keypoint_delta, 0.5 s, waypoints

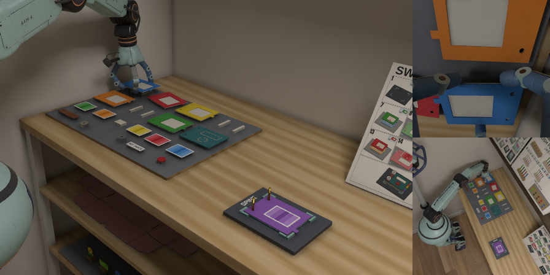R -231 545 1459, 6 100 4, -33 -1 94, 85, tips 0 -37 137, 32 16 137, -68 38 147. Base. Camera 580, 1 44 90, 100 -2 0

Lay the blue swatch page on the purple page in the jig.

R501496501493499512503501484t500501499i499501500m508496502 B500500500
